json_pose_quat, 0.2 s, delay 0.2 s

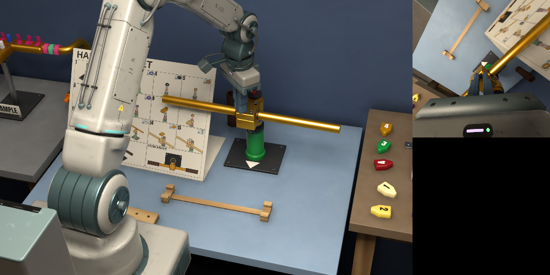R 576 -119 1003, 1 0 -100, 69 72 1, 8. Base. Camera -553 -461 1860, 73 28 -63, 31 -95 -6
{"arm": {"position": [0.576, -0.119, 1.003], "rotation": [0.003, 0.373, 0.928, 0.003], "gripper": 0.008}, "base": [0.000, 0.000, 0.000]}

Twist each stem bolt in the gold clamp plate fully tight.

{"arm": {"position": [0.575, -0.122, 1.003], "rotation": [0.002, 0.527, 0.850, 0.000], "gripper": 0.000}}
